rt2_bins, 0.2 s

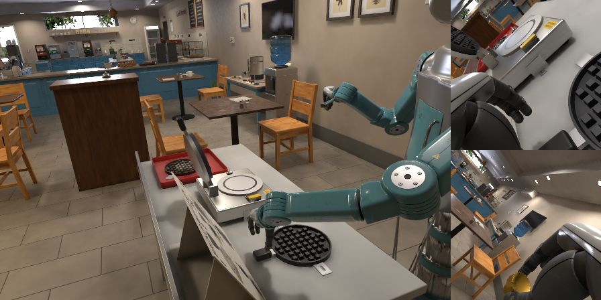R 374 -504 307, 9 -62 -78, 27 -74 61, 13, tips 17 27 125, 16 65 126, 7 45 63. L 582 232 71, 7 -11 -99, -57 81 -13, 58, tips 15 -11 124, 21 -83 126, 4 -83 126. Base. Camera 460 995 652, 25 -90 -35, -97 -25 -6

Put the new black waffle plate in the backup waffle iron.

0 128 128 128 128 128 128 255 128 128 128 128 128 128 128 128 128 128 128 126 127 127 127 103 128 128 128 128 128 128 128 128 128 128 128 128
